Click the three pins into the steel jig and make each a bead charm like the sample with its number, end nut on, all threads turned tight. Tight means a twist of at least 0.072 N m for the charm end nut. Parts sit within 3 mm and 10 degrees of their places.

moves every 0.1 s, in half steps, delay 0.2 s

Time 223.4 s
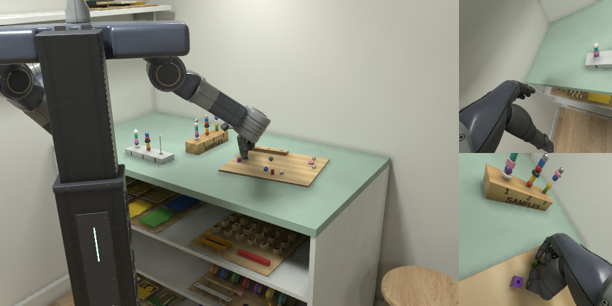C521 R510668677500600503483497598010t517529607i518565608m507543574r490540566l479539559e515600574 L340615648500600500518500402096t515512623i521394624m504394625r487393622l472396602e380615582

Ri500495500
Ri501495500
Ri501495500
Rt500498499i500499499
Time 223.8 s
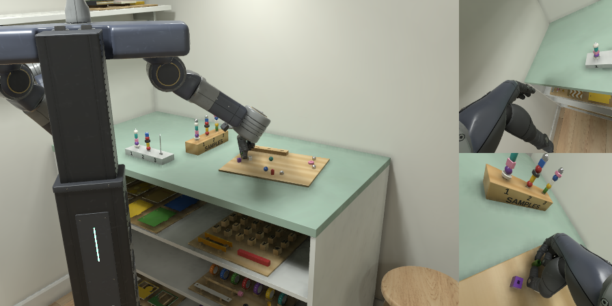C521 R510668677500600503483497598003t518533607i518560608m507543574r490540566l479539559e515600574 L340615648500600500518500402096t515512623i521394624m504394625r487393622l472396602e380615582

Rt500501498i500498498m500500498r500500498l500501499
Rm500500497r500500497l500500497
Rt501504499i501497499m500500497r500500497
Rm500500497r500500497l501500497
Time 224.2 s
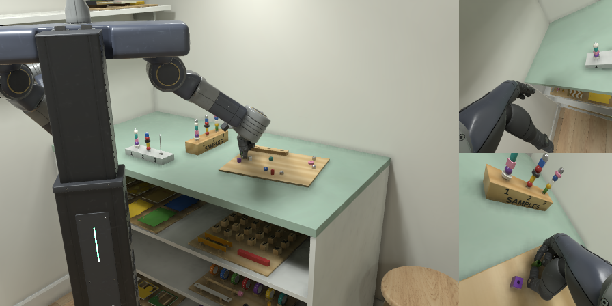C521 R510668677500600503483497598003t517533606i518558607m507543573r490540565l479539559e515600574 L340615648500600500518500402096t515512623i521394624m504394625r487393622l472396602e380615582

Ri500496499m500500497r500500497
Rt500504499i500496499m500500497r500500497l501501498
Rm500500497r500500497l500500498
R500494498m500500497l500501498
